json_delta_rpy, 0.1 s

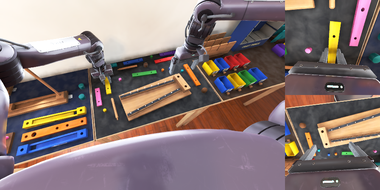R 466 -282 941, 0 0 -100, -9 100 0, 110. L 584 129 784, 0 0 -100, -8 100 0, 27. Base. Camera 122 -14 1364, 48 -9 -87, -19 -98 0

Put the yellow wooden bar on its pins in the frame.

{"left": {"position": {"x": -6.5, "y": -7.0, "z": 17.6}, "rotation": {"roll": 0.0, "pitch": 0.0, "yaw": -6.4}, "grip": 0.00}}
